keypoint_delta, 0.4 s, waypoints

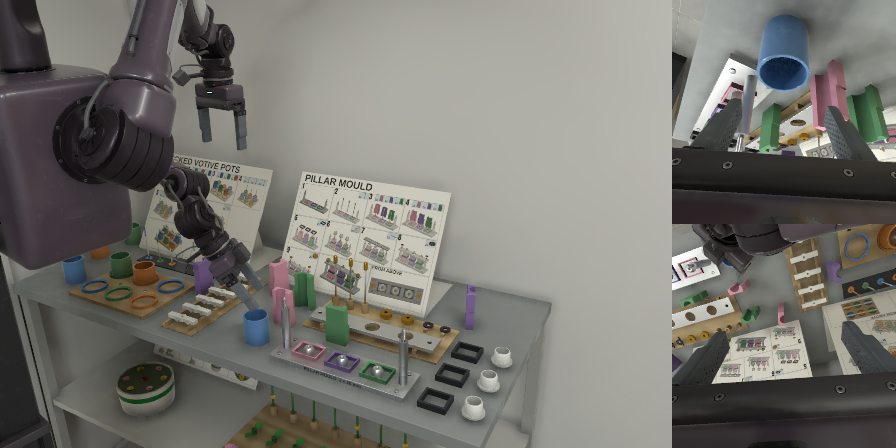R -254 308 1296, 0 100 0, -75 0 67, 110. L -192 617 1159, 53 85 0, 1 0 100, 80. Base. Camera 729, -1 37 93, 100 3 0

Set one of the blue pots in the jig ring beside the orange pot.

R499500501501500499501500499 L501569496502498500502499500 B500500500
